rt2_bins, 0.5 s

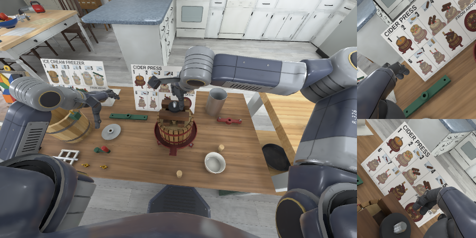R 459 39 312, 1 -1 -100, 94 35 1, 70, tips 15 4 124, 24 89 125, 6 89 126, -10 41 65, -22 39 59. L 402 337 263, 0 0 -100, -100 9 0, 96, tips 15 34 109, 21 -126 109, 4 -128 111, -13 -128 107, -30 -122 87. Base. Head 5 54. Camera 105 9 670, 58 5 -81, 9 -100 0

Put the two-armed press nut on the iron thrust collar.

0 159 46 126 128 128 109 92 128 131 128 128 125 128 128 125 128 128 128 128 128 128 129 128 128 128 128 128 128 0 128 128 128 128 128 128 128 128 128 128 128 128 128 128 128 128 128 128 128 128
